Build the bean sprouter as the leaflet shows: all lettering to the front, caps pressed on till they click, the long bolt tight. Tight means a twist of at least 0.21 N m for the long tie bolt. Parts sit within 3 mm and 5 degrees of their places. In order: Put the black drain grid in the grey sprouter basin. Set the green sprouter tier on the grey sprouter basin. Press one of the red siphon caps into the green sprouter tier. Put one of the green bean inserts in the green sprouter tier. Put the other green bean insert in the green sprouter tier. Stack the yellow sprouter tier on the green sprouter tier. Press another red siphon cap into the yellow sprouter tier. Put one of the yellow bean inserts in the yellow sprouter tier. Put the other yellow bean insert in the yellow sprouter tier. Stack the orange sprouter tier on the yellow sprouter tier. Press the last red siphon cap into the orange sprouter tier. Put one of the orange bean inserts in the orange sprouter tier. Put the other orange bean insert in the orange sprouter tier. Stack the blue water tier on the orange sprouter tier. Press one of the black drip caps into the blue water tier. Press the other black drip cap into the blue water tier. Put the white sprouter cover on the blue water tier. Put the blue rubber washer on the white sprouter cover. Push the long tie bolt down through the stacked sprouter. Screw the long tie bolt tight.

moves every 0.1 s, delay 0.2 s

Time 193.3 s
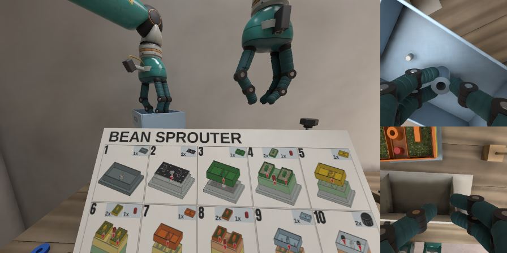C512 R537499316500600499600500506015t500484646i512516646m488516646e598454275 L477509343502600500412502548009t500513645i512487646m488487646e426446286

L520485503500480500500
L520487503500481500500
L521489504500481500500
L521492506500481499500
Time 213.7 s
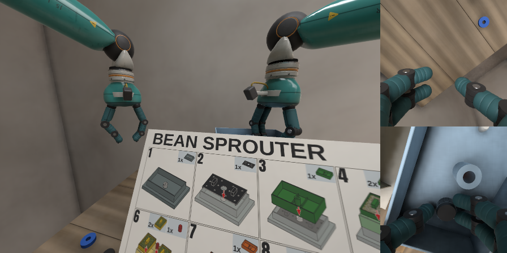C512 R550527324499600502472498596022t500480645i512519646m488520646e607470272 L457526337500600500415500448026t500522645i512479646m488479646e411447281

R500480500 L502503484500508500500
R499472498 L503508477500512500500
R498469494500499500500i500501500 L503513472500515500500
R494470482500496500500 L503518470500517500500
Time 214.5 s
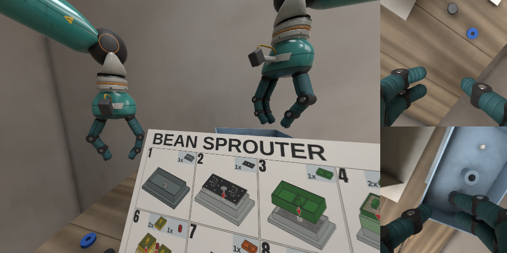C512 R548510316499600502467498594024t500478645i512520646m488520646e608462271 L459534321500600500403500475039t500529645i512472646m488473646e404446278

R484486454498491500500 L503525473499517500500
R484488455498492499500 L503526474500517500500
R486491458499493499500 L503526475500518500500
R489495466499494500500 L503526477500517500500e502508504
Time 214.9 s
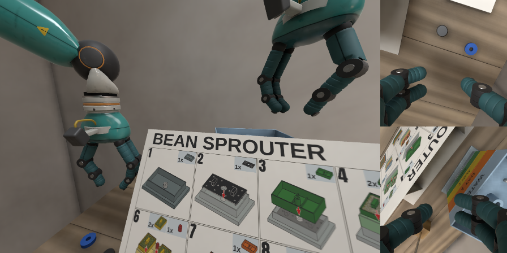C512 R541502297499600501455499589025t500478645i512520646m488520646e610456268 L460544309500600499400500501039t500529645i512472646m488473646e402450278

R492498477499495500500 L503524480500515500500
R496500488 L502520486500512500500
L501515491500508500500
L500508496500504500500
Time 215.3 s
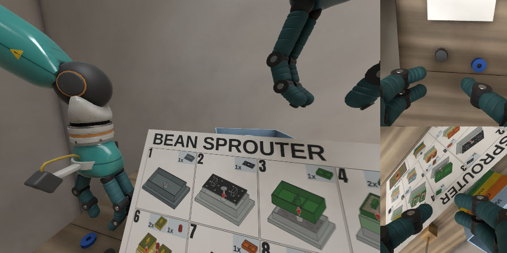C512 R536499282500600500447500585025t500478645i512520646m488520646e609454268 L461555299500600500403500526039t500529645i512472646m488473646e403454280

hold
hold
hold
hold
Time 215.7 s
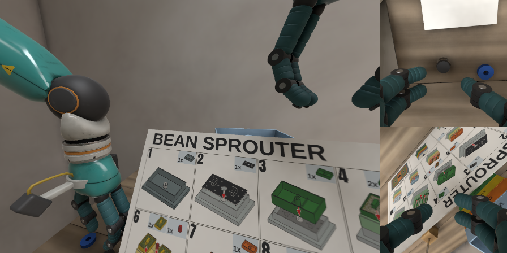C512 R536499281500600500446500584025t500478645i512520646m488520646e608454268 L461560297500600500406500533039t500529645i512472646m488473646e403457280

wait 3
L501507500500501499500
L501515500
L500519500
L499519501t500496500i500504500m500504500
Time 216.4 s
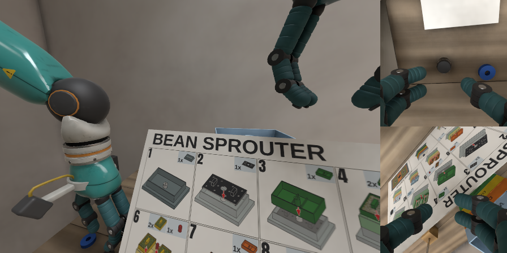C512 R536499281500600500446500584025t500478645i512520646m488520646e608454268 L462561297501600500406501534039t500529645i512472646m488473646e403457281

L500519500t500495500
L500519500t500495500i500504500m500505500e507510505
L500516500t500495500i500504500m500504500
L500512500t500495500i500504500m500504500
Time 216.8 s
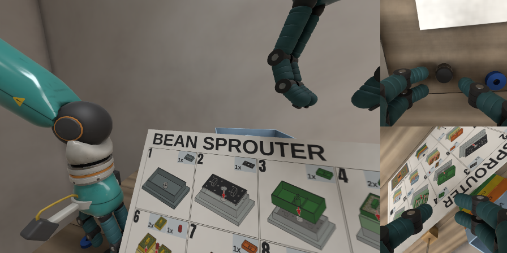C512 R536499281500600500446500584025t500478645i512520646m488520646e608454268 L462570297501600500406501534032t500525645i512475646m488476646e405463283

L500506500t500495500i500504500m500504500
Lt500495500i500504500m500504500
L500500499t500495500i500504500m500504500
Lt500495500i500504500m500504500
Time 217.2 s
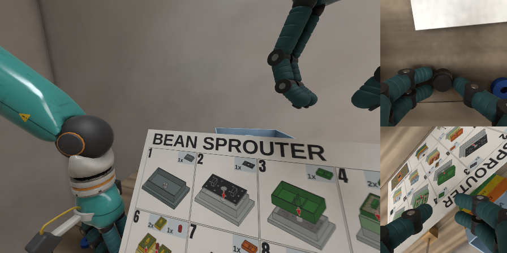C512 R536499281500600500446500584025t500478645i512520646m488520646e608454268 L462574297501600500406501534022t500519645i512480646m488480646e406466284

Lt500501500i500501500m500505500
Lt500497498i500502499m500502499
Lt500492497i500505498m500505498
Lt500489496i500506498m500505498
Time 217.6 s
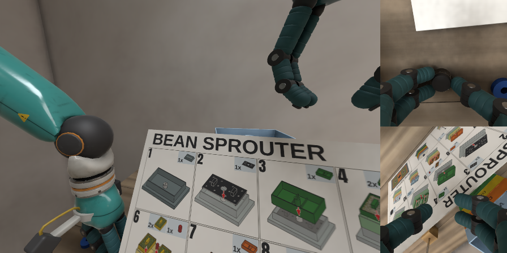C512 R536499281500600500446500584025t500478645i512520646m488520646e608454268 L462574297501600500406501534018t500518646i512482647m488483647e406466284

Lt500492498i500504499m500504499
Li500505498m500505498
Li500506498m500506498
Lt500493497
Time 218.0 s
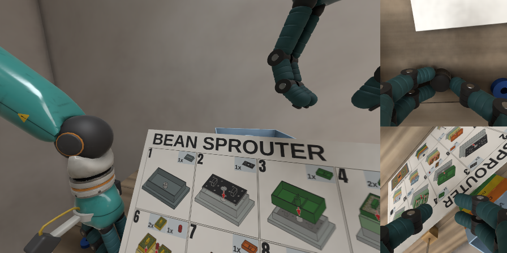C512 R536499281500600500446500584025t500478645i512520646m488520646e608454268 L462574297501600500406501534015t500515645i512482646m488483647e406466284

L500499501t500492497
L503491504500502500500
L506480509500505500500
L512471517500508500500
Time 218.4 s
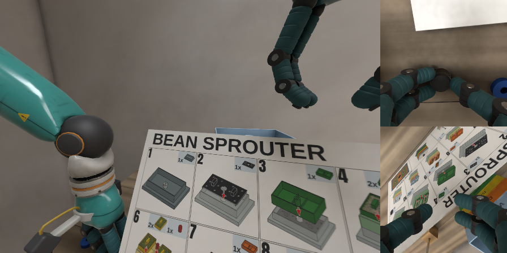C512 R536499281500600500446500584025t500478645i512520646m488520646e608454268 L462573297501600500406501534015t500515645i512482646m488483646e406466284

L516466524500511500500
R500500500 L520464528499512500500t500491496i500507498m500507497
L522463528499513500500
L525462526500513500500
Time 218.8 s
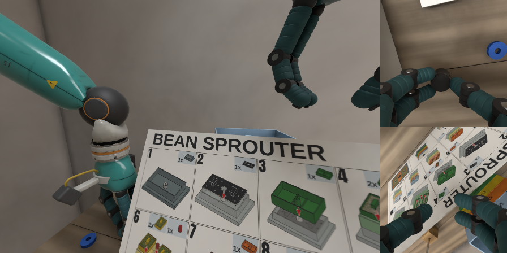C512 R536499281500600500446500584025t500478645i512520646m488520646e608454268 L467561305501600500412501547015t500515645i512482646m488483646e408460284

L526461525500513500500
L528462523500513500500
L529463522500513500500i500508498m500508498
L530463520500513500500
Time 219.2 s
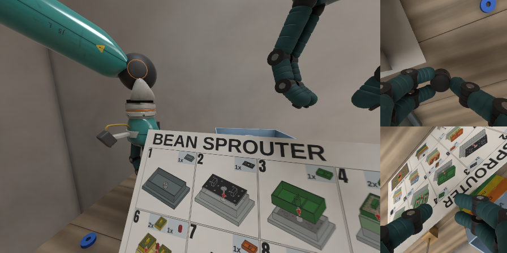C512 R536499281500600500446500584025t500478645i512520646m488520646e608454268 L478544316501600499422501563015t500515645i512482646m488483646e416454286

L531463518500513500500
L534463516500513499500
L536464513500513499500
L537465511500513500500
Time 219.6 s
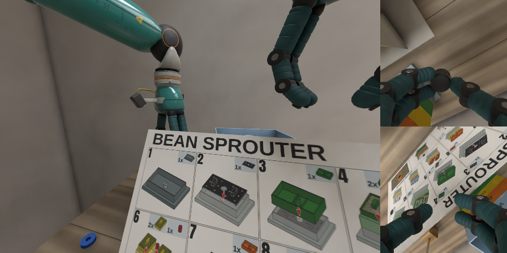C512 R536499281500600500446500584025t500478645i512520646m488520646e608454268 L492528325501600498436502577015t500515645i512483646m488484646e427451288

L539467509500513500500
L542470506500513500500
L543474504500512500500
L544485501500512500500
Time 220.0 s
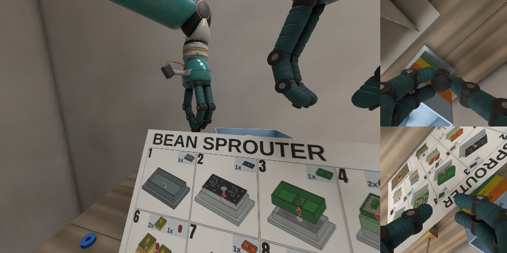C512 R536499281500600500446500584025t500478645i512520646m488520646e608454268 L508513329501600497453503588015t500515645i512483646m488484646e443448289

L542497498500512500500
L530509498500509500500
L515516499500506500500
L505513500
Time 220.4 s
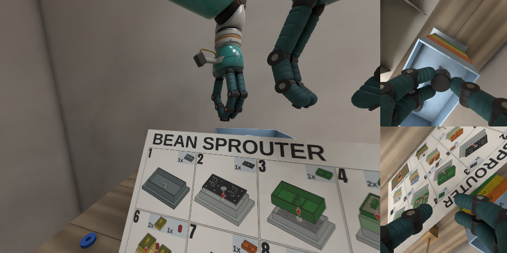C512 R536499281500600500446500584025t500478645i512520646m488520646e608454268 L526508329501600497469503595015t500515645i512483646m488484646e463450286

L501504500501501499500
L500500500
hold
hold
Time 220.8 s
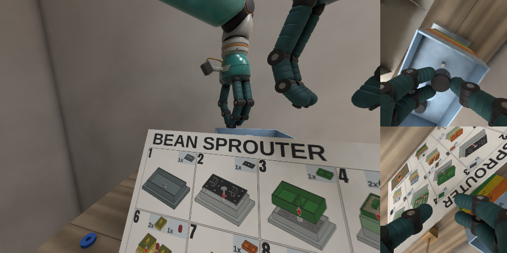C512 R536499281500600500446500584025t500478645i512520646m488520646e608454268 L529512328501600497473503596015t500515645i512483646m488484646e467453286

L498502501500500497500
L497504501500500494500
L496506500499500494500
L497508499499500495500
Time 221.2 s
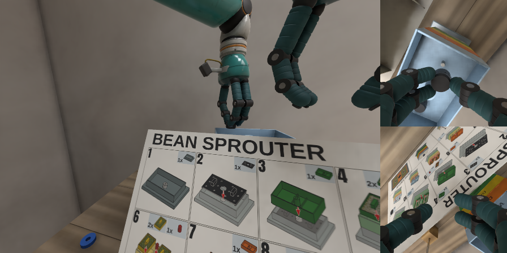C512 R536499281500600500446500584025t500478645i512520646m488520646e608454268 L528513329504600497473504596015t500515645i512483646m488484646e465453286

L499512500
L500516500500500499500
L501517500
L500515500
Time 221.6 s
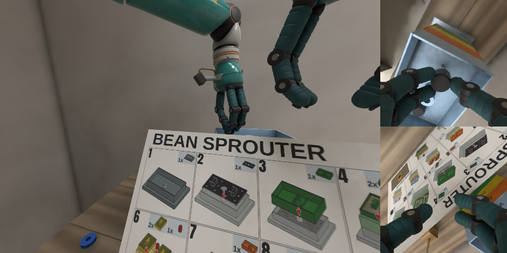C512 R536499281500600500446500584025t500478645i512520646m488520646e608454268 L527517329510599496473506596015t500515645i512483646m488484646e460455288

L500513500
L500511500
hold
L500502500
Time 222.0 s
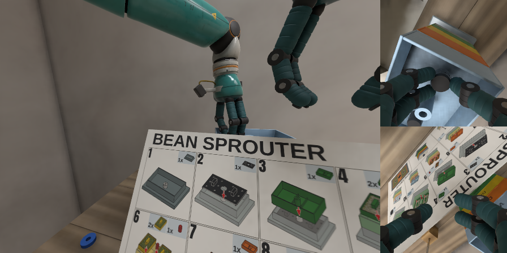C512 R536499281500600500446500584025t500478645i512520646m488520646e608454268 L528523329510599496473506596015t500515645i512483646m488484646e459458289

hold
hold
L499502500t500485494i500513495m500513495
L499504500t500478489i500519492m500518492
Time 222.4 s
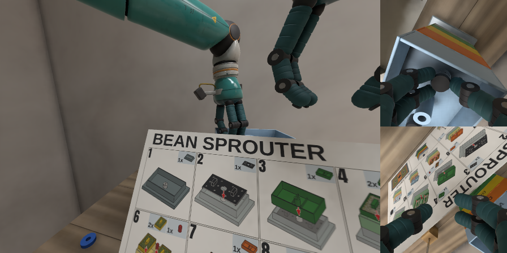C512 R536499281500600500446500584025t500478645i512520646m488520646e608454268 L528524329510599496473506596015t500515645i512483646m488484646e459459289

L500505500m500518492
L500505500t500477488i500519492m500519492
L500505500
L500506500t500478489
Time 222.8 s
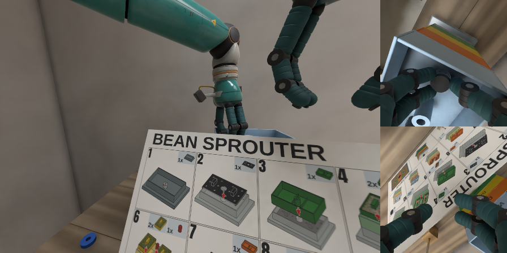C512 R536499281500600500446500584025t500478645i512520646m488520646e608454268 L528526329510599496473506596013t500514645i512484646m488485646e459459290

L499506500
L499505500
L499500500
L499497500
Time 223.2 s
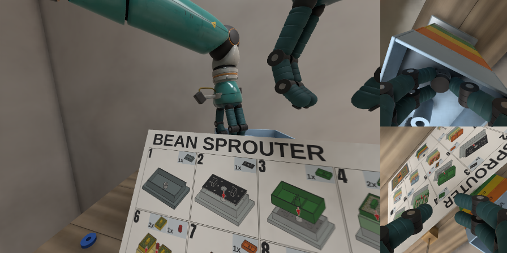C512 R536500281500600500446500584025t500478645i512520646m488520646e608454268 L528526329510599497473506596013t500514644i512484646m488484646e459460290

L499496500
hold
hold
hold
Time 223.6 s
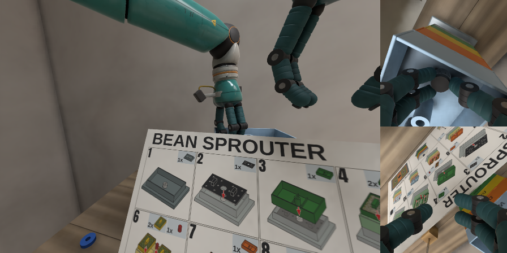C512 R536499281500600500446500584025t500478645i512520646m488520646e608454268 L527525329510599496473506596013t500514644i512484646m488484646e459459289

L500500500
Lt500483492i500514494m500515494
Lt500494498i500505499m500505499
Lt500501500i500499500m500499500
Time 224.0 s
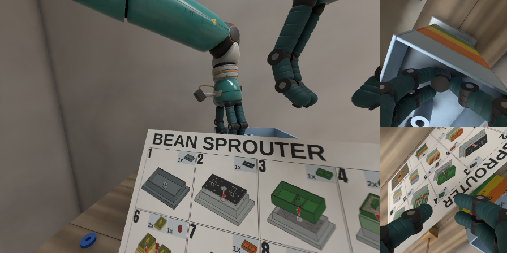C512 R536499281500600500446500584025t500478645i512520646m488520646e608454268 L527525329510599497473506596013t500514644i512484646m488484646e459459289

Lt500502500i500498500m500498500
Lt500503499i500497499m500498499
hold
Lt500501500i500499500
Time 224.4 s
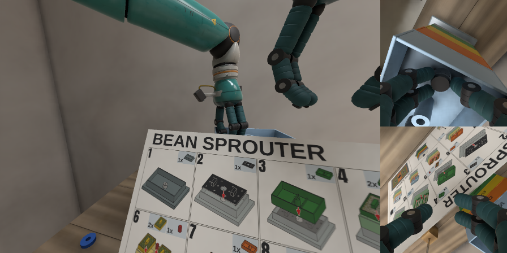C512 R536499281500600500446500584025t500478645i512520646m488520646e608454268 L527525329510599497473506596018t500517645i512481646m488481647e459459289

Li500501500
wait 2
R488501498500501500500t500495500i500505500m500505500 L500489500t500502500i500500501m500499500
R475503495500502500500t500491500i500509500m500509500e480496514 L500478500t500503501i500499501
R463508493500502500500e469497520 L496472500m500499501
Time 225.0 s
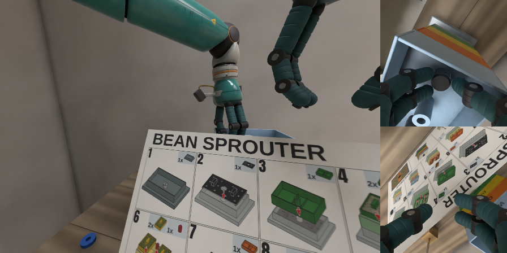C512 R536499281500600500446500584025t500478645i512520646m488520646e608454268 L527525329510599496473506596020t500518645i512481646m488481646e459459290

R456514492500503500500e462501523 L490474498
R453519491500504501500e457504523 L475482497500500501500t500501500
R453522491500504501500 L459493495e458483501
R454525491500503500500 L450503494501500501500e449487500
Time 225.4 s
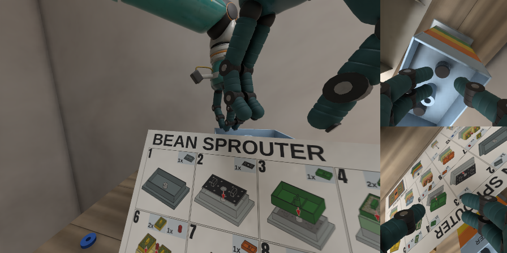C512 R519504278500600500450501586042t500470645i512529646m488529646e596453276 L524514328510599497473506596024t500521646i512480647m488480647e457454289

R454526491500503500500 L448506493501500502500
R456529492500504501500 L448511492
R458530492500504501500 L450513493500500502500
R458530492500503501500 L451514494500500502500
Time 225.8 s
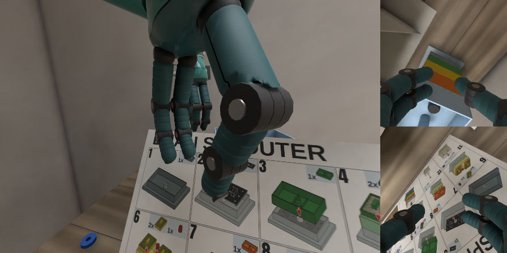C512 R499515274501600499454501589042t500470645i512529646m488529646e576457284 L503515326507600498473504596024t500521645i512480647m488480647e437448288

R458531492501503501500 L451516494500500502500
R458532492501503501500 L451520493500500502500
R459532492500504501500 L453522494500500502500
R460533492500504501500 L456526494500500502500
